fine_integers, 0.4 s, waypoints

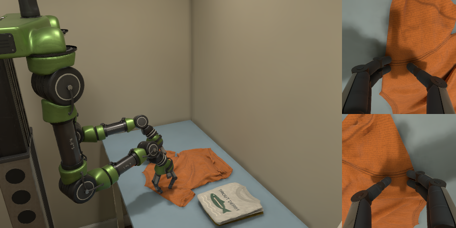R 460 -59 819, 0 0 -100, -100 -5 0, 32, tips 0 -25 145, 12 24 147, -12 24 147. L 497 194 819, 0 0 -100, 85 -53 0, 32, tips 0 25 145, 12 -24 147, -12 -24 147. Base. Camera 101 -1162 1693, 31 86 -39, 93 -36 -3
46035,-5884,81909,22696,-21677,-9,3218,0,-2518,14547,1151,2423,14693,-1152,2396,14680,49716,19445,81914,27476,15228,13,3214,0,2504,14524,1152,-2418,14668,-1151,-2421,14714,0,0,0

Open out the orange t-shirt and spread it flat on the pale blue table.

46019,-5932,81640,22694,-21684,-8,3117,0,-2363,14498,1152,2350,14684,-1152,2279,14628,49683,19455,81558,27476,15224,28,3204,0,2412,14521,1152,-2307,14651,-1151,-2421,14614,-2,4,-1
